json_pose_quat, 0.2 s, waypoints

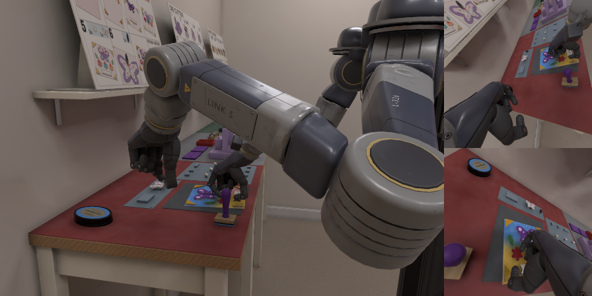R 388 -16 832, -8 3 -100, 92 -38 -8, 21, tips 17 22 107, 17 72 108, 7 43 72, -10 40 63, -22 40 57. L 467 234 948, 0 0 -100, -65 76 0, 12, tips 18 -28 107, 17 -67 108, 6 -43 74, -10 -40 66, -22 -39 59. Base. Camera 255 761 1144, 19 -96 -22, -98 -20 1
{"right": {"position": [0.388, -0.016, 0.832], "rotation": [0.034, -0.832, -0.554, 0.025], "gripper": 0.021, "thumb": [0.017, 0.022, 0.107], "index": [0.017, 0.072, 0.108], "middle": [0.007, 0.043, 0.072], "ring": [-0.010, 0.040, 0.063], "little": [-0.022, 0.040, 0.057]}, "left": {"position": [0.467, 0.234, 0.948], "rotation": [0.001, 0.345, -0.939, 0.000], "gripper": 0.012, "thumb": [0.018, -0.028, 0.107], "index": [0.017, -0.067, 0.108], "middle": [0.006, -0.043, 0.074], "ring": [-0.010, -0.040, 0.066], "little": [-0.022, -0.039, 0.059]}, "base": [0.000, 0.000, 0.000]}

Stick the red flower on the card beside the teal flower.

{"right": {"position": [0.379, -0.012, 0.828], "rotation": [0.055, -0.830, -0.553, 0.040], "thumb": [0.016, 0.022, 0.107], "middle": [0.007, 0.043, 0.073], "ring": [-0.010, 0.041, 0.065], "little": [-0.022, 0.040, 0.058]}}
